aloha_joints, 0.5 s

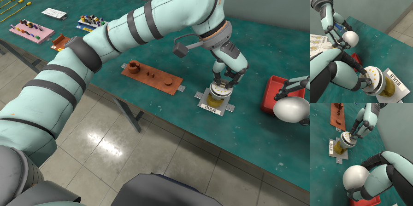R joints 109 95 -81 142 -114 59 -156, 432 -172 118, 0 0 -100, 77 63 0, 50, tips 13 10 105, 17 73 107, 3 71 105. L joints 86 39 -48 99 124 -88 -1, 477 -33 98, -3 -5 -100, 19 98 -6, 3, tips 12 -28 105, 13 -49 106, 6 -38 53. Torso joints 126. Base. Camera 216 28 411, 43 26 -87, 34 -93 -11
[1.507, 0.673, -0.839, 1.734, 2.171, -1.539, -0.011, 0.04, 0.012, -0.028, 0.105, 0.013, -0.049, 0.106, 0.006, -0.038, 0.053, 1.907, 1.662, -1.413, 2.483, -1.986, 1.035, -2.715, 0.62, 0.013, 0.010, 0.105, 0.017, 0.073, 0.107, 0.003, 0.071, 0.105, 0.126, 0.000, 0.000, 0.000]

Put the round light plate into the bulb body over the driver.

[1.517, 0.666, -0.869, 1.714, 2.175, -1.545, 0.030, 0.00, 0.014, -0.039, 0.101, 0.015, -0.038, 0.102, 0.006, -0.038, 0.053, 1.907, 1.662, -1.413, 2.483, -1.986, 1.035, -2.715, 0.43, 0.012, 0.024, 0.103, 0.017, 0.072, 0.107, 0.004, 0.059, 0.102, 0.126, 0.000, 0.000, 0.000]
